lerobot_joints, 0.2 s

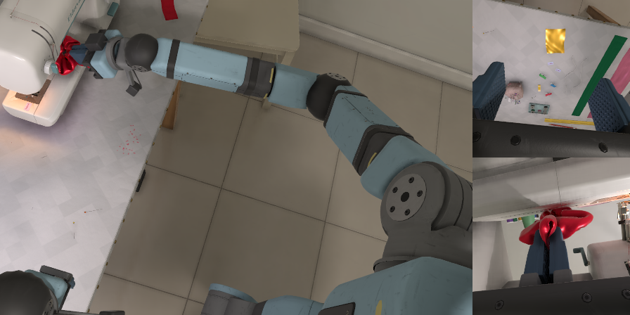R joints 18 48 -18 84 37 -34 16, 703 -557 867, 85 -1 -53, 2 100 1, 3. L joints 82 14 -82 100 83 -97 85, 511 -26 1050, 0 0 -100, 0 100 0, 94. Torso joints 315. Camera 363 -24 1775, -6 -41 -91, -95 -26 18
{"right_j1.pos": 18.3, "right_j2.pos": 48.1, "right_j3.pos": -18.3, "right_j4.pos": 84.2, "right_j5.pos": 37.5, "right_j6.pos": -33.5, "right_j7.pos": 15.6, "right_grip.pos": 3, "left_j1.pos": 81.8, "left_j2.pos": 14.1, "left_j3.pos": -82.0, "left_j4.pos": 100.4, "left_j5.pos": 83.2, "left_j6.pos": -97.3, "left_j7.pos": 85.3, "left_grip.pos": 100, "t1.pos": 315.3}

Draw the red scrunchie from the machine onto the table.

{"right_j1.pos": 18.1, "right_j2.pos": 48.1, "right_j3.pos": -18.2, "right_j4.pos": 84.4, "right_j5.pos": 37.4, "right_j6.pos": -33.5, "right_j7.pos": 15.6, "right_grip.pos": 0, "left_j1.pos": 81.8, "left_j2.pos": 14.1, "left_j3.pos": -82.0, "left_j4.pos": 100.4, "left_j5.pos": 83.2, "left_j6.pos": -97.3, "left_j7.pos": 85.3, "left_grip.pos": 100, "t1.pos": 315.3}
